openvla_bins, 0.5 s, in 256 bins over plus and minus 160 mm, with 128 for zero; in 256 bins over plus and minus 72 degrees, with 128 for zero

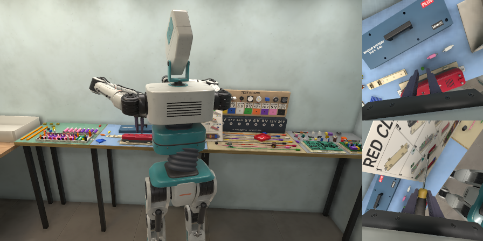R -100 -17 1567, -2 93 36, 37 34 -87, 29. L -295 78 1625, -3 93 36, 96 12 -26, 26. Base. Camera 712, 2 -93 -35

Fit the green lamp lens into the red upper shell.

128 128 128 128 128 128 0 127 139 133 128 128 128 52 128 128 128
